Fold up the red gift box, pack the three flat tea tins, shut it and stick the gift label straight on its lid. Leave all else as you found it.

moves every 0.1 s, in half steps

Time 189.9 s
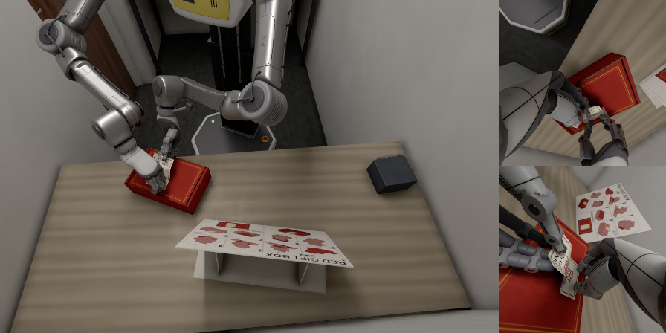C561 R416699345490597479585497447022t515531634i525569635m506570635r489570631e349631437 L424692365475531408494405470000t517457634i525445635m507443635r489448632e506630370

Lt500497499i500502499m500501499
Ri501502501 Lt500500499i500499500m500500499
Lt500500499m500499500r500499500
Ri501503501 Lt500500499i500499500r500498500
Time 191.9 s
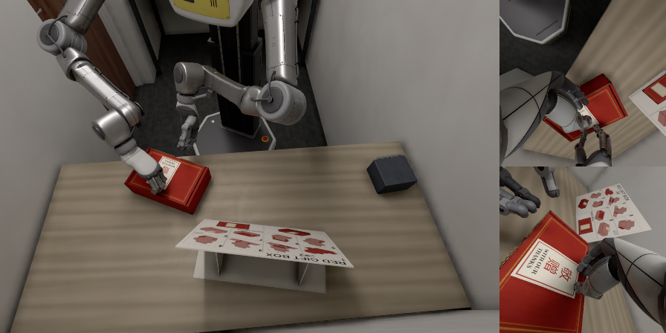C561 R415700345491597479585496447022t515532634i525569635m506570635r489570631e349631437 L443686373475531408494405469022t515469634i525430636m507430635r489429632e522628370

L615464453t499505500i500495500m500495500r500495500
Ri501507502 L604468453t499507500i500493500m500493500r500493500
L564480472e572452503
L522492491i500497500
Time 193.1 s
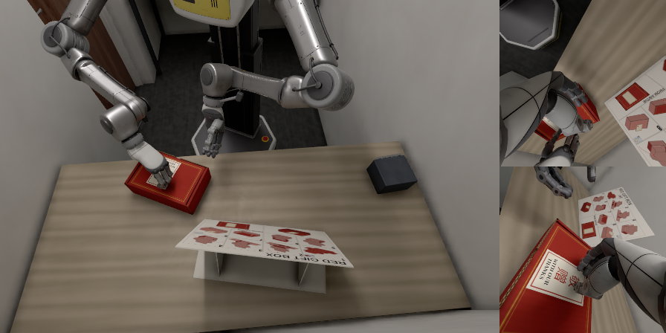C561 R419700350491597479584496447024t515531634i525573636m506570635r489570631e348635441 L464680365475531408494405470038t514476634i525422636m507422635r489421632e545616370

R523508566i501502500
R521510567i501499500
R509508559i501498500
R495508547i501497500
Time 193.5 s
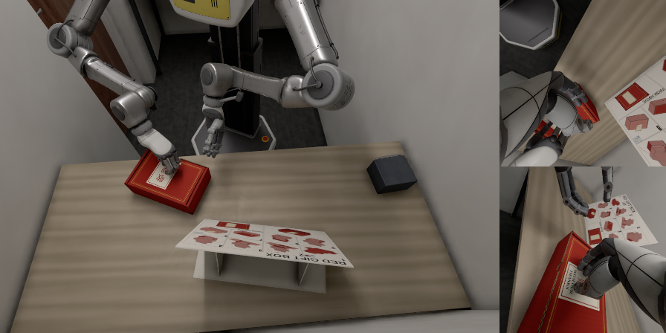C561 R424700363491597478584496447025t515531634i525575637m506570635r489570631e345641449 L464680365475531408494405470038t514476634i525422636m507422635r489421632e545616370

R486508512i501496499
R481506475i500494499
R477506453i500493499
R475504450i499496499
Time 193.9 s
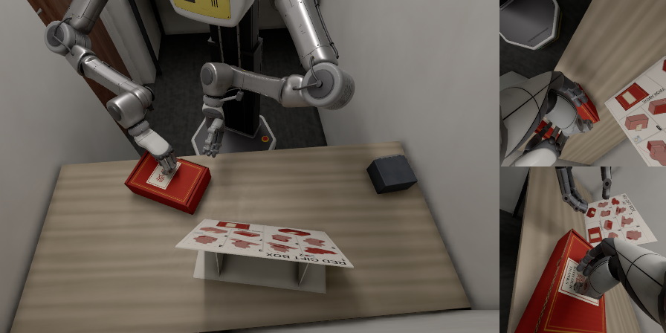C561 R421700361491597479585496447022t515531634i526569635m506570635r489570631e345638447 L464680365475531408494405470038t514476634i525422636m507422635r489421632e545616370

R476504451e509470464
R475502450
R477502449i500502501
R479500454i500503501
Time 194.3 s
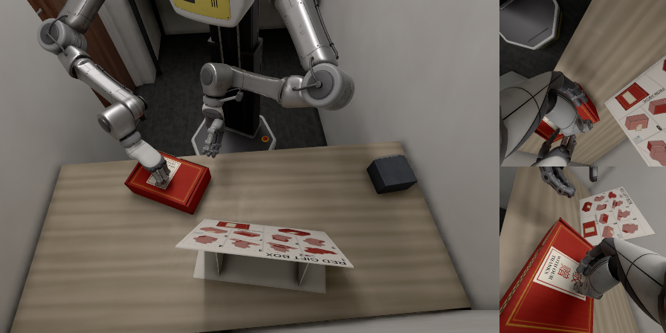C561 R417700351491597479585497447020t516532634i525566634m506570635r489570631e347632440 L464680365475531408494405470038t514476634i525422636m507422635r489421632e545616370

R486488471
R492472490t500498500i500506501m500502500r500502500
R488444503t499494500i500508500m500505500r500505500
R479420511t500498500i500502500m500502500r500501500
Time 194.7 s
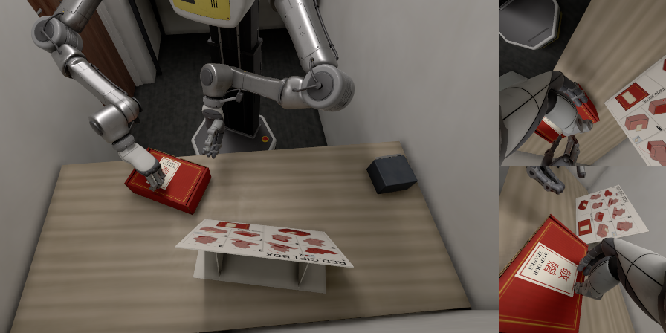C561 R414694347490597479585497447026t515530634i525572635m506572635r489573631e345628438 L464680364475531408494405470038t514476634i525422636m507422635r489421632e545616370

R465414510t499497500i500503500m500503500r500503500
R455418507i500501500
R446426505t499495500i500505500m500505500r500505500
R443434504t499494500i500506500m500506500r500506500
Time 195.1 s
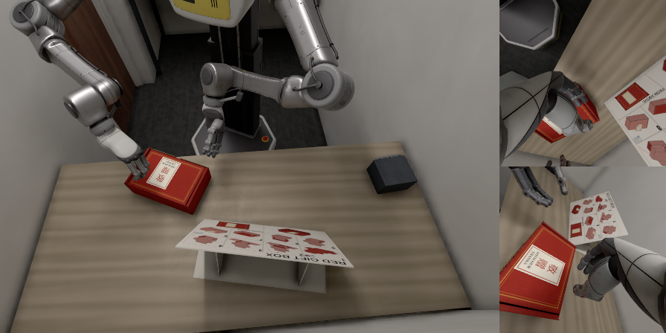C561 R405678348490597479585497447033t515526634i525576635m506575635r489576631e337616441 L464680365475531408494405470038t514476634i525422636m507422635r489421632e545616370

R463456504m500505500r500505500
Rm500503500
hold
Rt500499500
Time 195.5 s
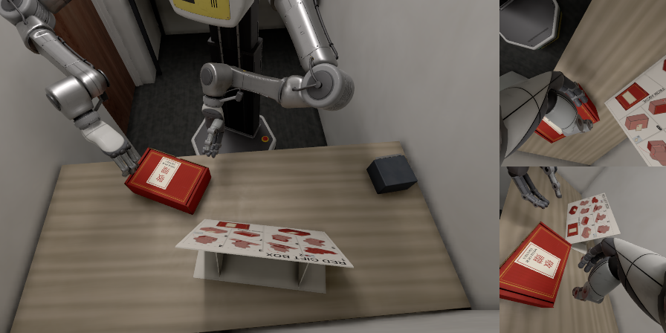C561 R401672348491597479585497447043t514522634i525581635m507581635r489581631e334612442 L464680365475531408494405470038t514476634i525422636m507422635r489421632e545616370

hold
hold
R499498503
hold
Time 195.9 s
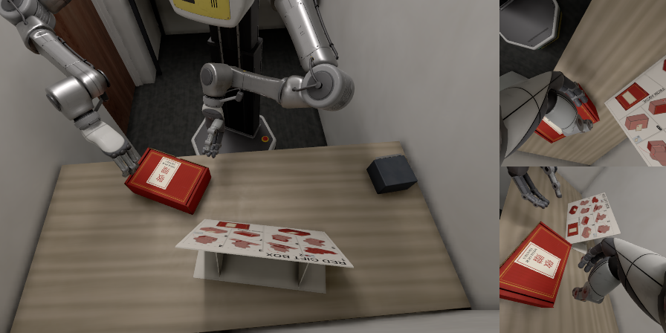C561 R401672348490597479585497447043t514521634i525581635m507581635r489581631e334612442 L464680365475531408494405470038t514476634i525422636m507422635r489421632e545616370

hold
hold
hold
hold
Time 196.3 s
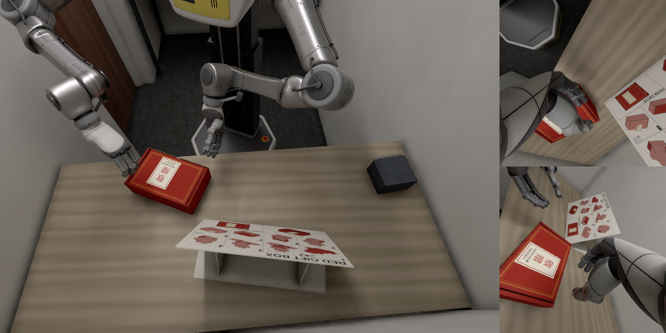C561 R401672348490597479585497447044t514521634i525581635m507581635r489581631e334612442 L464680365475531408494405470038t514476634i525422636m507422635r489421632e545616370

done
